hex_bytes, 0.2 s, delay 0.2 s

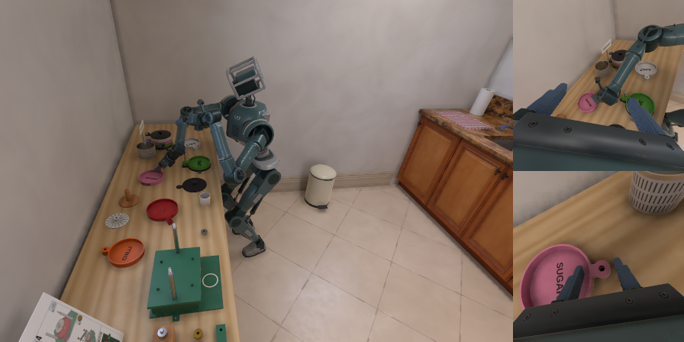R -539 939 1414, -69 72 12, 17 -1 99, 55. L -313 597 1311, -70 48 53, 71 42 57, 110. Base. Camera 1769, 4 55 84, 100 -7 0

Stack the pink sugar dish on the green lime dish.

801800805813815813804800800800800800800000800800800
